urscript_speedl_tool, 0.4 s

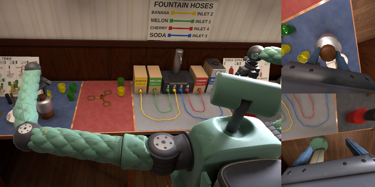R 666 683 1017, 0 100 0, 98 0 17, 110. L -592 850 1015, 0 100 1, -48 0 -88, 48. Base. Camera 1020, 3 61 79, 100 -5 0

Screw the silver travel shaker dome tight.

speedl(in_tool([0.003, -0.006, 0.000, -0.01, 0.00, 0.00]), a=5) # right
rq_move(0) # right
speedl(in_tool([-0.003, -0.001, -0.021, 0.01, -0.01, 0.00]), a=5) # left
rq_move(69) # left
set_base([0.000, 0.000, 0.000])
